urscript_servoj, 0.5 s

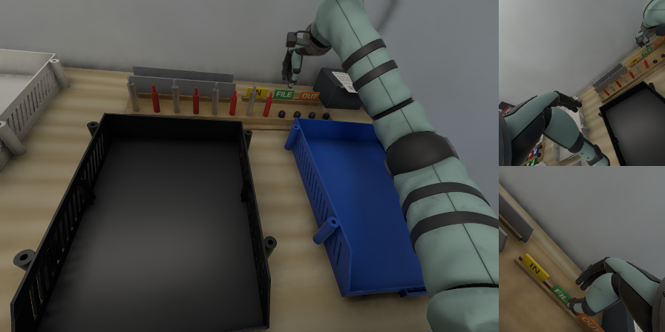R joints 86 63 -23 67 83 -104 57, 733 -409 74, 0 0 -100, 97 -25 0, 26, tips 12 20 105, 18 58 105, 3 58 105. L joints 159 48 -74 89 148 -129 124, 467 -3 323, 0 0 -100, -100 0 0, 81, tips 13 10 103, 18 -89 104, 3 -90 105. Torso joints 71. Base. Head -26 26. Camera 280 -42 330, 57 -39 -72, -41 -90 17
servoj([1.4957, 1.1069, -0.4055, 1.1764, 1.4543, -1.8106, 0.9986]) # right
rq_move(174) # right
set_thumb([0.012, 0.020, 0.105]) # right
set_index([0.018, 0.058, 0.105]) # right
set_middle([0.003, 0.058, 0.105]) # right
servoj([2.7791, 0.8301, -1.2847, 1.5591, 2.5856, -2.2584, 2.1663]) # left
rq_move(0) # left
set_thumb([0.013, 0.010, 0.103]) # left
set_index([0.018, -0.089, 0.104]) # left
set_middle([0.003, -0.090, 0.105]) # left
set_torso([0.071])
set_base([0.000, 0.000, 0.0000])
set_head([-0.4566, 0.4613])

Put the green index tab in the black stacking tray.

servoj([1.4535, 1.1078, -0.4031, 1.2006, 1.4374, -1.7758, 0.9998]) # right
rq_move(175) # right
servoj([2.7793, 0.8293, -1.2848, 1.5582, 2.5856, -2.2586, 2.1662]) # left
